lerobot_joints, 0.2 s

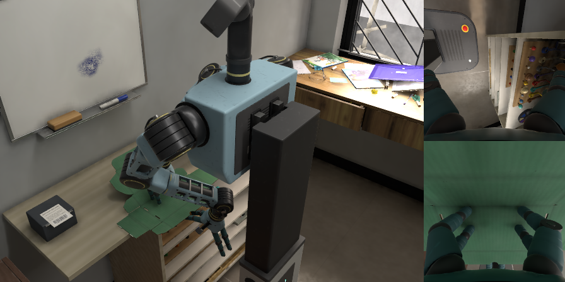R joints 74 5 -123 81 -104 54 -4, 378 4 866, 1 0 -100, -1 -100 0, 75, tips 19 -45 131, 19 46 131, -19 46 131, -19 -45 130. L joints 46 -2 -138 94 -161 77 137, 166 4 787, 35 0 -94, 94 0 35, 112, tips 19 94 113, 19 -95 113, -19 -94 113, -19 91 116. Torso joints 872. Base. Camera -520 763 1865, 55 -63 -55, -76 -65 0
{"right_j1.pos": 73.9, "right_j2.pos": 4.9, "right_j3.pos": -123.4, "right_j4.pos": 81.1, "right_j5.pos": -103.9, "right_j6.pos": 54.3, "right_j7.pos": -3.8, "right_grip.pos": 67, "right_thumb_x.pos": 18.7, "right_thumb_y.pos": -44.8, "right_thumb_z.pos": 130.7, "right_index_x.pos": 18.6, "right_index_y.pos": 45.9, "right_index_z.pos": 130.8, "right_middle_x.pos": -18.6, "right_middle_y.pos": 45.7, "right_middle_z.pos": 130.6, "right_ring_x.pos": -18.6, "right_ring_y.pos": -44.8, "right_ring_z.pos": 130.4, "left_j1.pos": 45.7, "left_j2.pos": -2.3, "left_j3.pos": -138.3, "left_j4.pos": 94.3, "left_j5.pos": -161.2, "left_j6.pos": 76.9, "left_j7.pos": 137.1, "left_grip.pos": 100, "left_thumb_x.pos": 18.6, "left_thumb_y.pos": 93.9, "left_thumb_z.pos": 113.1, "left_index_x.pos": 18.6, "left_index_y.pos": -94.7, "left_index_z.pos": 112.7, "left_middle_x.pos": -18.6, "left_middle_y.pos": -94.5, "left_middle_z.pos": 113.0, "left_ring_x.pos": -18.6, "left_ring_y.pos": 90.8, "left_ring_z.pos": 115.6, "t1.pos": 872.5, "forward.pos": 0.0, "left.pos": 0.0, "turn_left.pos": 0.0}

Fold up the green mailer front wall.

{"right_j1.pos": 72.4, "right_j2.pos": 4.4, "right_j3.pos": -123.8, "right_j4.pos": 79.2, "right_j5.pos": -103.9, "right_j6.pos": 53.3, "right_j7.pos": -4.9, "right_grip.pos": 66, "right_thumb_x.pos": 18.7, "right_thumb_y.pos": -45.8, "right_thumb_z.pos": 130.9, "right_index_x.pos": 18.6, "right_index_y.pos": 45.6, "right_index_z.pos": 130.5, "right_middle_x.pos": -18.6, "right_middle_y.pos": 45.0, "right_middle_z.pos": 130.7, "right_ring_x.pos": -18.6, "right_ring_y.pos": -45.3, "right_ring_z.pos": 130.7, "left_j1.pos": 48.8, "left_j2.pos": -1.0, "left_j3.pos": -136.5, "left_j4.pos": 100.6, "left_j5.pos": -159.7, "left_j6.pos": 80.2, "left_j7.pos": 136.7, "left_grip.pos": 100, "left_thumb_x.pos": 18.6, "left_thumb_y.pos": 94.1, "left_thumb_z.pos": 112.1, "left_index_x.pos": 18.6, "left_index_y.pos": -94.0, "left_index_z.pos": 112.4, "left_middle_x.pos": -18.6, "left_middle_y.pos": -94.3, "left_middle_z.pos": 113.4, "left_ring_x.pos": -18.6, "left_ring_y.pos": 94.6, "left_ring_z.pos": 113.0, "t1.pos": 871.1, "forward.pos": 0.1, "left.pos": 0.1, "turn_left.pos": 0.0}
